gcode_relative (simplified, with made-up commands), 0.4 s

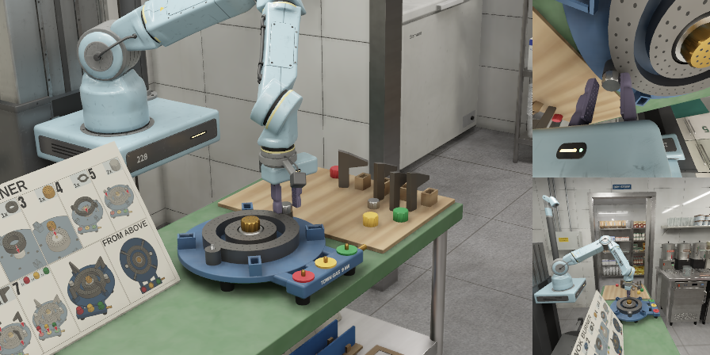R 579 -71 78, 0 0 -100, -29 -96 0, 33. Base. Camera 1540 -1277 746, -59 72 -37, 78 62 -4

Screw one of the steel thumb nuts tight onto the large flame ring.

G91 G1 X-0.1 Y-0.5 Z12.1 A0.2 B0.0 C0.2 S32.8
